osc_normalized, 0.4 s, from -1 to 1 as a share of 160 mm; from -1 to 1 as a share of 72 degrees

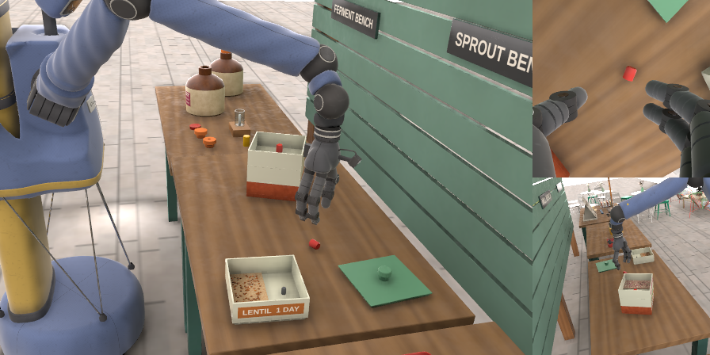R 699 -767 99, -5 -2 -100, -70 -71 5, 69, tips 0 -53 177, 15 38 178, -15 39 178. Base. Camera 290 -1808 706, 23 87 -43, 97 -24 4

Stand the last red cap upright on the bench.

[0.006, -0.133, -0.046, -0.001, 0.003, 0.056, 0.46, 0.000, 0.092, 0.000, 0.000, -0.039, 0.000, 0.000, -0.047, 0.000, 0.000, 0.000, 0.000]
